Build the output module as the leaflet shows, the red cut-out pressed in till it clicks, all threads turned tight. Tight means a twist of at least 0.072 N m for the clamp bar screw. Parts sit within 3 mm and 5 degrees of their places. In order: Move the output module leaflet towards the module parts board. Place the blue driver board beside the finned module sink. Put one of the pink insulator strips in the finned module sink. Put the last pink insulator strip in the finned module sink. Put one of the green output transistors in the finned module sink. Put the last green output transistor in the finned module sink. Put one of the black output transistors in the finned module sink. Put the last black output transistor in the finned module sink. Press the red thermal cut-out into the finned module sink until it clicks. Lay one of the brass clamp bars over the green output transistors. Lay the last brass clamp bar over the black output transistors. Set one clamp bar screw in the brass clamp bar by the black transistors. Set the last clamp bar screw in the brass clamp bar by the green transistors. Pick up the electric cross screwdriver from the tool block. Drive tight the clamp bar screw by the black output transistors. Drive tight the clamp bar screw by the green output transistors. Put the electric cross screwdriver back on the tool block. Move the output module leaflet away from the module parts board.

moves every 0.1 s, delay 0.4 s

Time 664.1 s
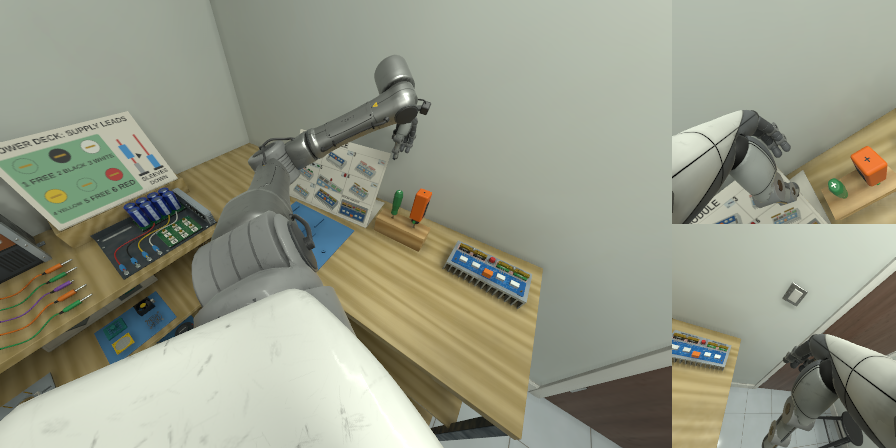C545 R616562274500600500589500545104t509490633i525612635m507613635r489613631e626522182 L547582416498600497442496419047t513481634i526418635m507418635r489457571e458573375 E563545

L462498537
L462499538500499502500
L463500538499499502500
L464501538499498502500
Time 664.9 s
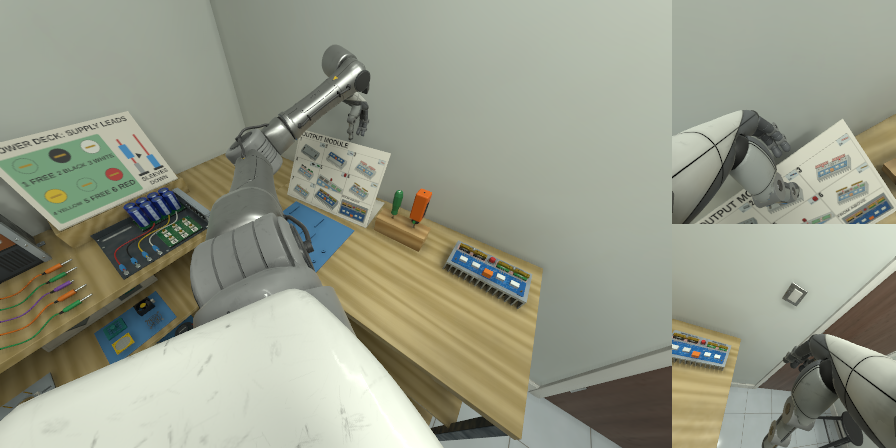C545 R616562274500600500589500545104t509490633i525612635m507613635r489613631e626522182 L514582450495599491445490417047t513481634i526418635m507418635r489457571e448565373 E563545

L500512509
L503508502
L502503499
hold
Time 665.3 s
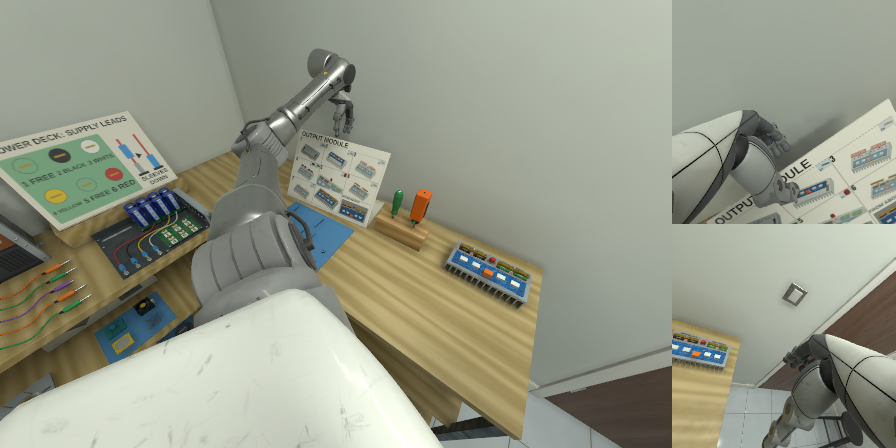C545 R616562274500600500589500545104t509490633i525612635m507613635r489613631e626522182 L503587463495599489446488417047t513481634i526418635m507418635r489457571e451562375 E563545

hold
hold
hold
hold
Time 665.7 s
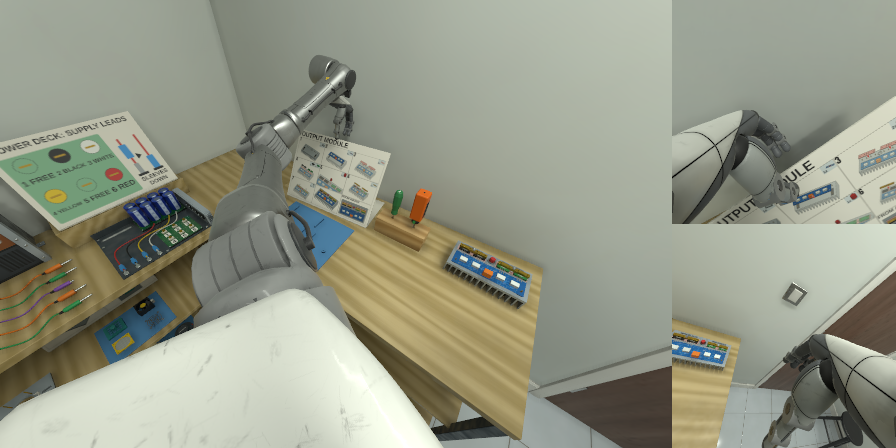C545 R616562274500600500589500545104t509490633i525612635m507613635r489613631e626522182 L504590465494599490446489417047t513481634i526418635m507418635r489457571e454563375 E563545

hold
hold
L499498497
hold
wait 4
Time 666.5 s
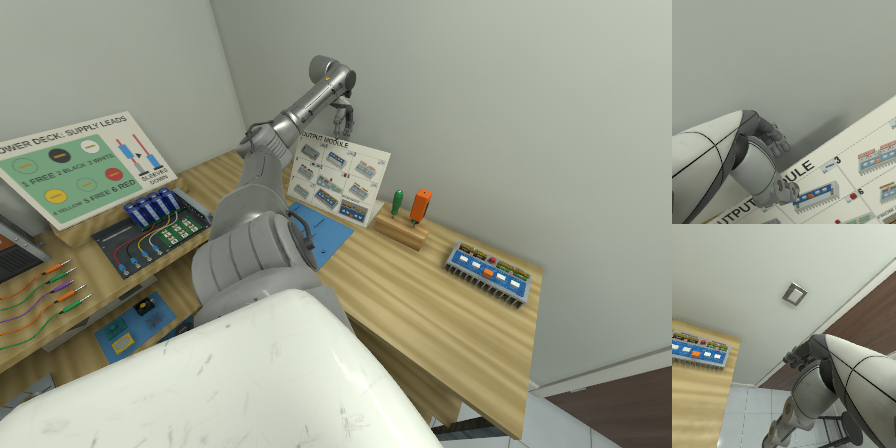C545 R616562274500600500589500545104t509490633i525612635m507613635r489613631e626522182 L504590465494599490446489417047t513481634i526418635m507418635r489457571e453563375 E563545

hold
L499505498499499501500t501497500i500504500m500503500
L498512498497499502500t501495500i500505500m500505500
L498516498496500503500i500505500m500505500
L498515498496500503500t501496500i500505500m500505500
L498514497495499504500t501496500m500504500
L497514495493500505500t500499500i500501500m500501500
L498512495494500504500t501487497i499507498m500506498r500500499
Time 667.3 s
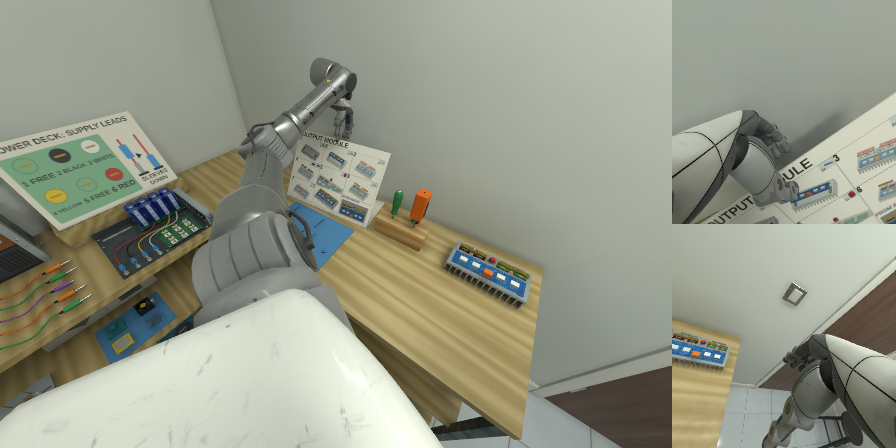C545 R616562274500600500589500545104t509490633i525612635m507613635r489613631e626522182 L504593465493599488447486416041t514478634i526421635m507421635r489457571e455564376 E563545

L498509496495500503500t500499500i500501500m500501500r500500501
L498504497497500502500t500495499i500503499m500503499r500500499
L499500497t499505501i500497501m500498501r500500501
Lm500498501
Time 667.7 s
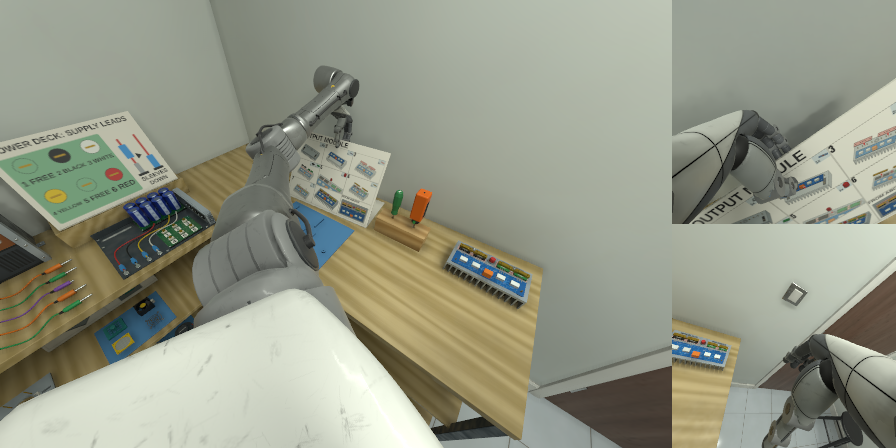C545 R616562274500600500589500545104t509490633i525612635m507613635r489613631e626522182 L503600464487597479448476418032t515474634i526426635m507426635r489457571e460564376 E563545

hold
Lt500500501i500501500m500501500
Lt501496501i500505500m500505500
hold
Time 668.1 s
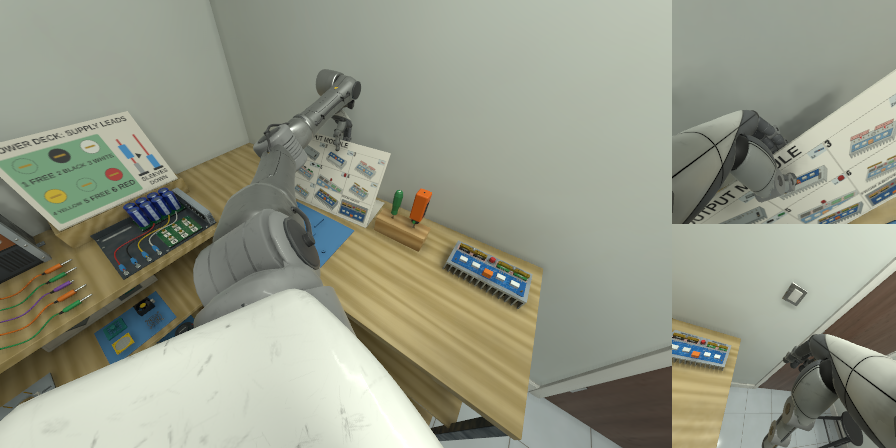C545 R616562274500600500589500545104t509490633i525612635m507613635r489613631e626522182 L502603463484595474449470419024t515469633i525429635m507428634r489457571e463564377 E563545

Lt501494500i500505500m500505500
Lt501494500i500505500m500505500
Lt501495500i500505500m500505500
Lt501495500i500505500m500505500
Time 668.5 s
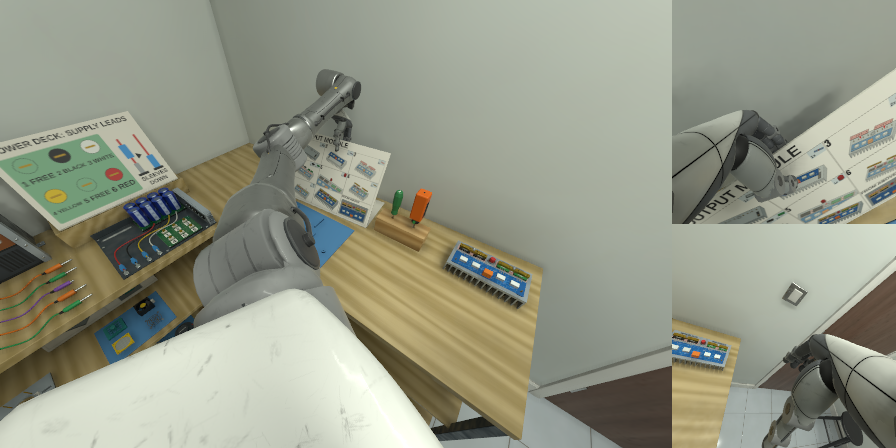C545 R616562274500600500589500545104t509490633i525612635m507613635r489613631e626522182 L502603463484595475449470419027t515471634i525429635m507428635r489457572e463564377 E563545

Lt501495500i500505500m500505500
Lt501495500i500505500m500505500
Lt501495500i500506500m500505500
Lt501495500i500505500m500505500
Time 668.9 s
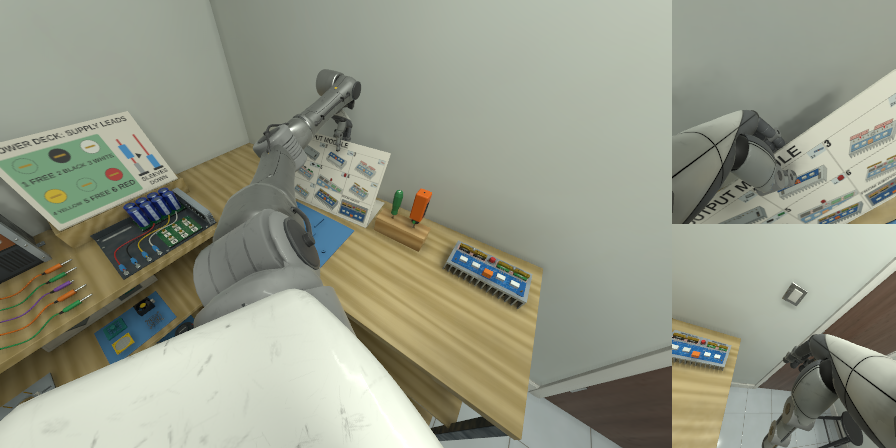C545 R616562274500600500589500545104t509490633i525612635m507613635r489613631e626522182 L502603463484595475449470419013t516464635i525435636m507435635r489457572e463564377 E563545

Lt501494497i499503498m500503498r500500499
Lt502482493i498508496m499508495r500500497
Lt503472486i497513493m499512492
Lt503471486i497514494m499513493r500500497
